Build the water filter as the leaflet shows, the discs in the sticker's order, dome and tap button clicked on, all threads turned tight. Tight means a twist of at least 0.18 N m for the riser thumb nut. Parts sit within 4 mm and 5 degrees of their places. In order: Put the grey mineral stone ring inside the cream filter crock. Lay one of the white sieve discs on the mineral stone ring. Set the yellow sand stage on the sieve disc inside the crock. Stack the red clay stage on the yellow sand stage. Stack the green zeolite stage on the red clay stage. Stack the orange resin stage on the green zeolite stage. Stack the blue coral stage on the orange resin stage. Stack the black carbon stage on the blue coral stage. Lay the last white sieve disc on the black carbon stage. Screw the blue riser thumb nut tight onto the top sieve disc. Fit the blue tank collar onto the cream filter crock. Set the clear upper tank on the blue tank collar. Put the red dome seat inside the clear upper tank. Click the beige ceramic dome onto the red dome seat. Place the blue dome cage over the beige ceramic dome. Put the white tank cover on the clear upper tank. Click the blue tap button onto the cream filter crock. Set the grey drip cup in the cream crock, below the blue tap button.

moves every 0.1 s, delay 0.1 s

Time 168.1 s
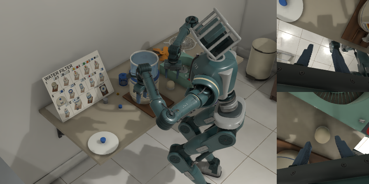C540 R557868738500600500600500491062e591803804 L505831631496600503559499581050e541801563

L494520457498499498500
L494516464498499498500
L495512473498499498500
L497507484
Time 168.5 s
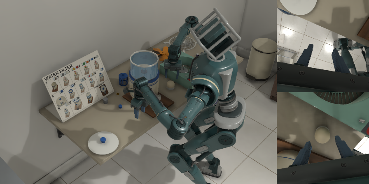C540 R557868738500600500600500491062e591803804 L503838615499600501557499582050e549805558

L499503493
L500500499
hold
hold
hold
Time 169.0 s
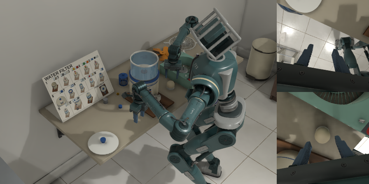C540 R557868739500600500600500491062e591803804 L502840610500600500557500582050e551805556

hold
R500501501
hold
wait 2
R499508498
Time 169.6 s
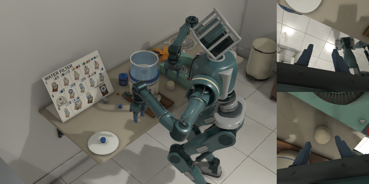C540 R557868739500600500600500491062e592803805 L502840611500600500557500582050e551805557

R498518497
R498526497
R498530498
R499528499
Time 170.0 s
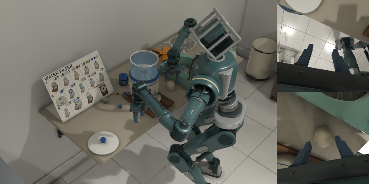C540 R556879738500600500600500491062e589809803 L502840611500600500557500582050e551805557

R500522499
R500516500
R500512500
R500506500
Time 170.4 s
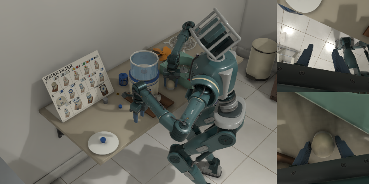C540 R556886738500600500600500491062e588813803 L502840611500600500557500582050e551805557

hold
hold
R500500500499500500476
hold
hold
